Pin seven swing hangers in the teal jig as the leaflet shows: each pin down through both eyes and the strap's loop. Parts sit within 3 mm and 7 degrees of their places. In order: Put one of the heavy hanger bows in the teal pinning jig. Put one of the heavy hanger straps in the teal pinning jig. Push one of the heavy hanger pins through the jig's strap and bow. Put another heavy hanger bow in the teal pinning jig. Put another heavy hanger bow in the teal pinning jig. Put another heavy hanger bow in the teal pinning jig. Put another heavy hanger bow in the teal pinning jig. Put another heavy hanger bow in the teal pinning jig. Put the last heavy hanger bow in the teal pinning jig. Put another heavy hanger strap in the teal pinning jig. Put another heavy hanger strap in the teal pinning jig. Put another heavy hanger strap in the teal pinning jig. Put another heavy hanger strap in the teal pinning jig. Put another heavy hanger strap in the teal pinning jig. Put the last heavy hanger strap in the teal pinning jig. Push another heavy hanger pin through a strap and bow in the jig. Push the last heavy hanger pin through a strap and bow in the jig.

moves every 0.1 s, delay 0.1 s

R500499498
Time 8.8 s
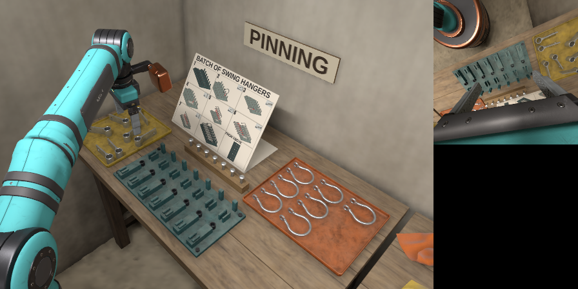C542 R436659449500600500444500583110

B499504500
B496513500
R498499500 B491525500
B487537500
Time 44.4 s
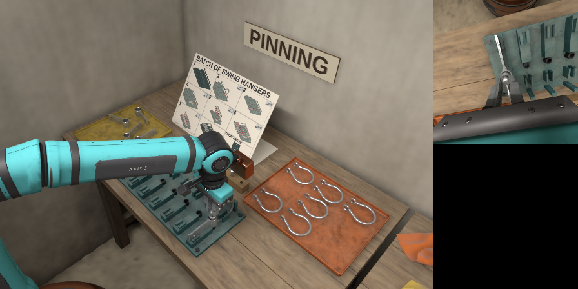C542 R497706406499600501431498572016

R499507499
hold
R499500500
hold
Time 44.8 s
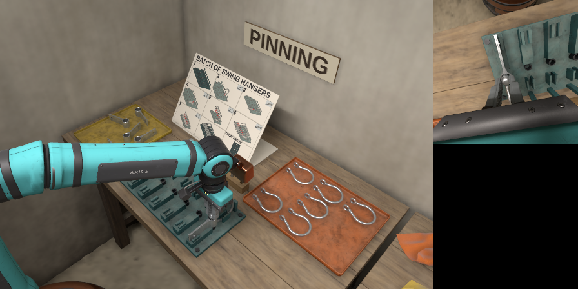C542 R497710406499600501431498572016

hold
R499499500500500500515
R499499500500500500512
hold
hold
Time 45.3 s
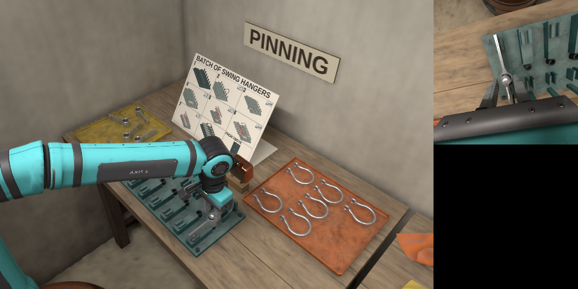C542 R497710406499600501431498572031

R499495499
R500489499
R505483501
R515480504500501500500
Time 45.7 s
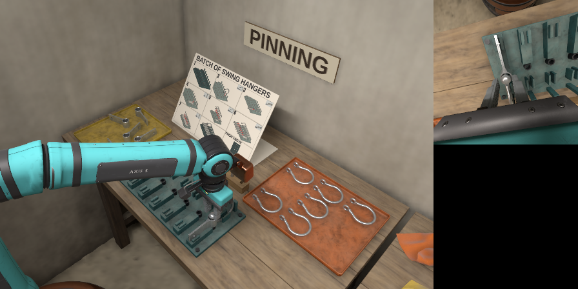C542 R497709406499600501431498572028

R530483507500508499487
R545489510501521498500
R554495512503536496500
R557497512504549495500
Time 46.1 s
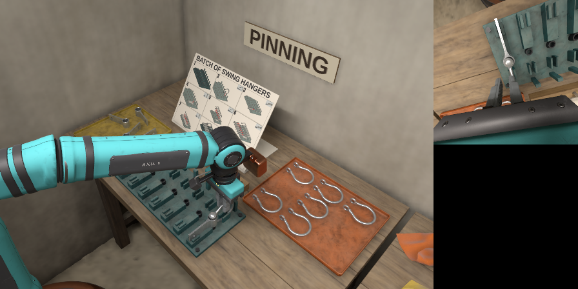C542 R507704408500600502441499581015

R556498512506556494500
R554499512507560494500
R554500513509561495500
R553501513511561495500
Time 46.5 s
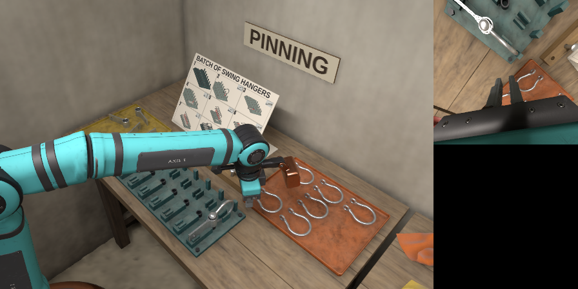C542 R525704412508600506498494600015

R553503512512561496500
R553504512513560497500
R555508512514559498500
R558512513515556498500
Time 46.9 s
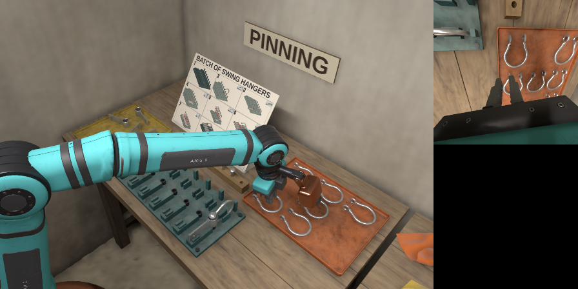C542 R543705416517598510561481577015

R559517514513546499500
R559522514509530499500
R550524512505516499500
R536524508
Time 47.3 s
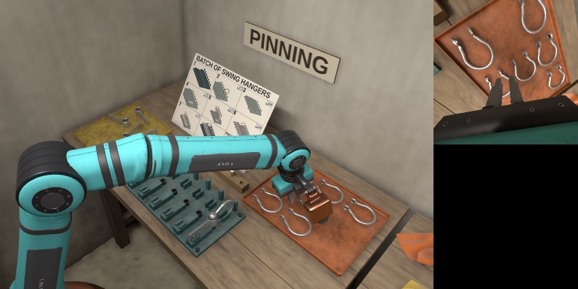C542 R562711421523596513589473538015

R520520504
R509515502
R503510501
hold
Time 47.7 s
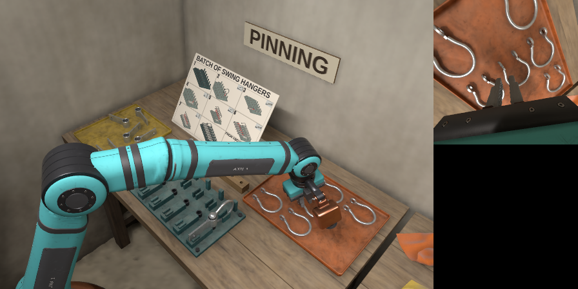C542 R569717423524596514590472534015

R499503500
hold
hold
hold
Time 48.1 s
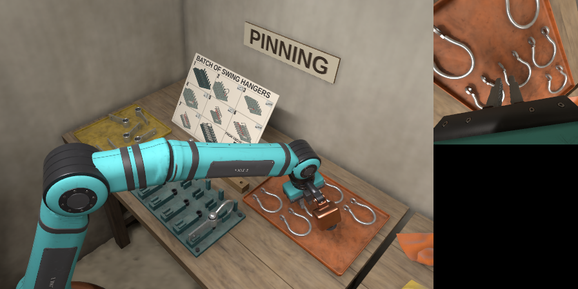C542 R569719423525596514590472534015

hold
R501503500
R502508501500501500500
R504515502
R504518502
R504516502
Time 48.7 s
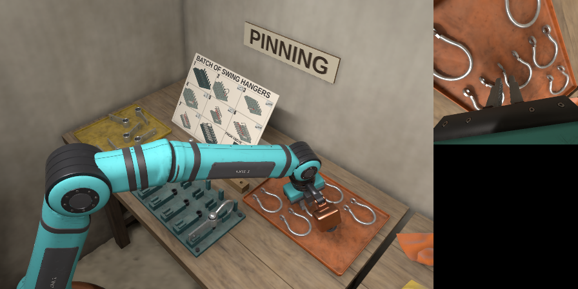C542 R570722423525596513590472534015

R503512502
R501506501
hold
hold
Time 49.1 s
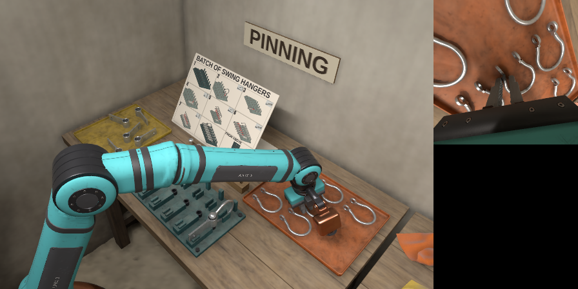C542 R571727423525596513590472533015

R499500500500500500485
hold
hold
hold
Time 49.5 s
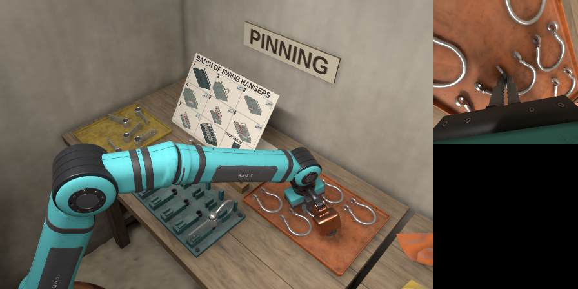C542 R571727423525596514590472533008

R499497500
R499491500
R498481500
R496470500
R493467500
R489472499
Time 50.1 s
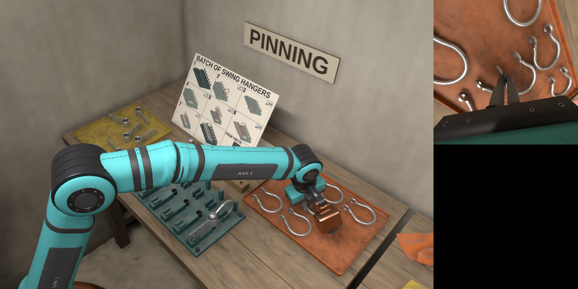C542 R571723423524596513590472533008

R489481500
R491490500
R495495500
hold
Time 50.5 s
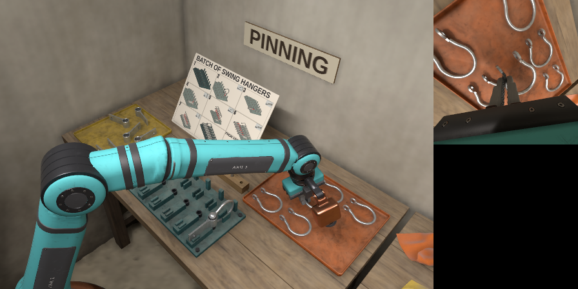C542 R568716423525596513590472533008

hold
hold
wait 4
R497491501
R494484500
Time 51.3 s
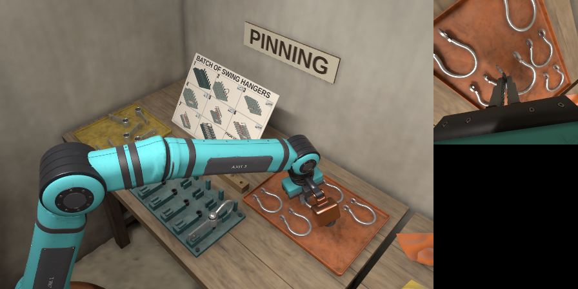C542 R568716423524596513590472533008

R483472500499499499500
R472463500497497498500
R460456500489488493500
R454452500479479487500
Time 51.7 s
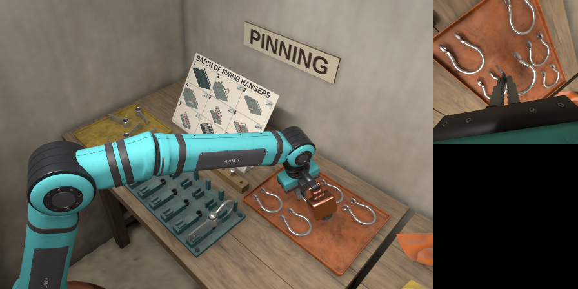C542 R563707423525596512589472536008

R453455500469470483500
R455458499462466482500
R455465499458464484500
R454469499455465486500
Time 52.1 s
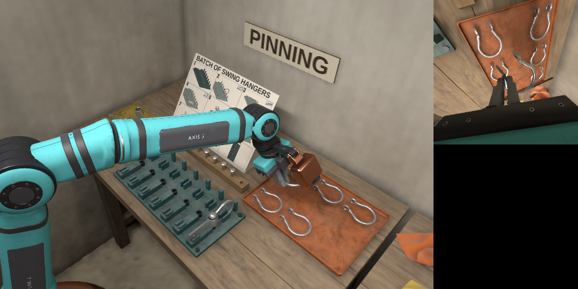C542 R548693423542590491567476571008

R451475499452466489500
R449480499450469492500
R448487499448471494500
R447494499447474497500
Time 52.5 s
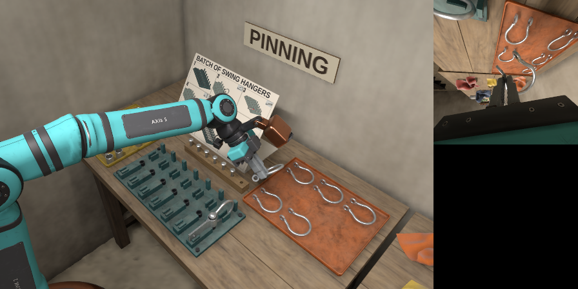C542 R532686422560572466534515593008

R447500499446477499500
R446505499446481501500
R441513499449485502500
R436519499456490502500
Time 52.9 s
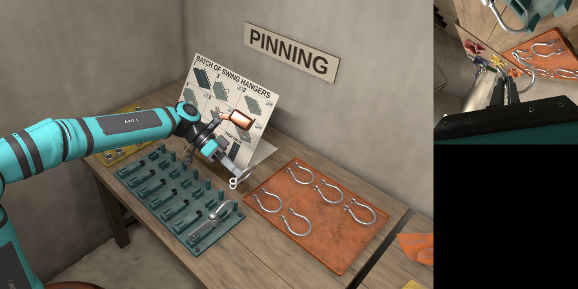C542 R515687422573544448511567573008

R437523498471494501500
R444526498485498501500
R460526498
R475524498
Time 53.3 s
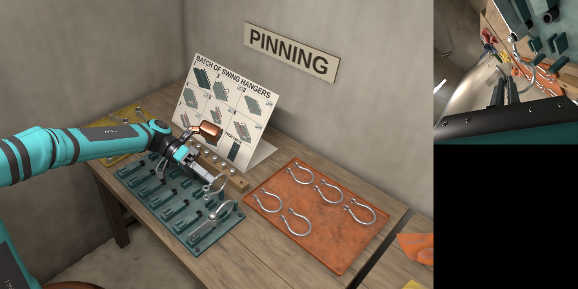C542 R496694422577527442506587548008

R488519498
R495514498
R498508498
R499504499
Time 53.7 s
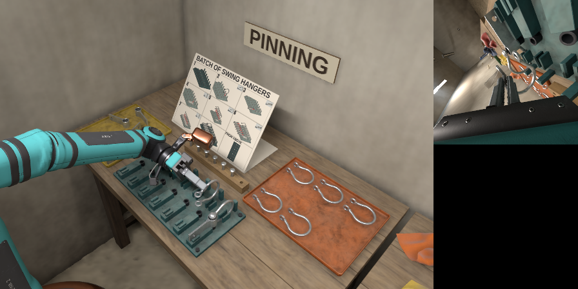C542 R492700422577527442506588548008

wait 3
R500499499
hold
R500499498
R501500498
